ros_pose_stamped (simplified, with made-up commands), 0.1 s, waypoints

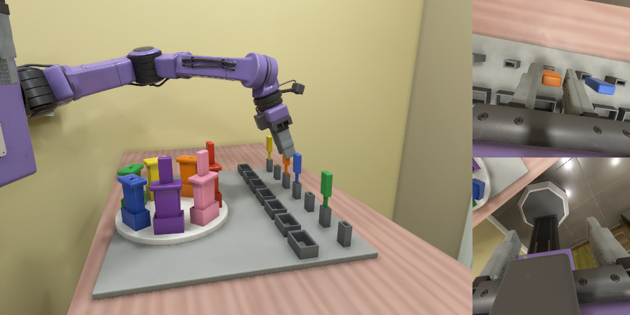R 334 -130 1177, 0 0 -100, 0 -100 0, 94. L 665 366 984, 34 13 -93, 35 -94 0, 36. Base. Camera 646 -385 1174, -14 95 -27, 99 14 -1
right_pose: {position: {x: 0.3344, y: -0.1300, z: 1.1769}, orientation: {x: -1.000, y: 0.000, z: 0.000, w: 0.000}}
right_gripper: {position: 0.0940}
left_pose: {position: {x: 0.6652, y: 0.3659, z: 0.9838}, orientation: {x: -0.967, y: -0.173, z: -0.184, w: 0.033}}
left_gripper: {position: 0.0355}
base: {forward: 0.0000, left: 0.0000, turn_left: 0.000}

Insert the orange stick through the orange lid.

right_pose: {position: {x: 0.3345, y: -0.1300, z: 1.1769}, orientation: {x: -1.000, y: 0.000, z: 0.000, w: 0.000}}
left_pose: {position: {x: 0.6655, y: 0.3662, z: 0.9843}, orientation: {x: -0.967, y: -0.176, z: -0.183, w: 0.033}}
left_gripper: {position: 0.0115}
base: {forward: 0.0001, left: 0.0000, turn_left: 0.000}
